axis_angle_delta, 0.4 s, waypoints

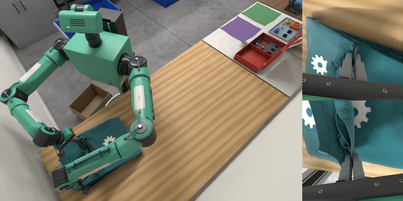R 524 52 954, -33 18 -93, 81 -45 -37, 4. L 634 237 957, -33 18 -92, 80 -46 -38, 5. Base. Camera 647 615 1900, -45 -24 -86, -37 93 -7

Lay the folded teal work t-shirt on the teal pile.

right position: 3.1 -1.5 -3.0; rotation: 0.48 0.88 0.01 6.0; gripper: 0.0
left position: 2.8 -1.7 -3.1; rotation: 0.48 0.88 0.00 5.7; gripper: 0.0
base: 0.0 0.0 0.0
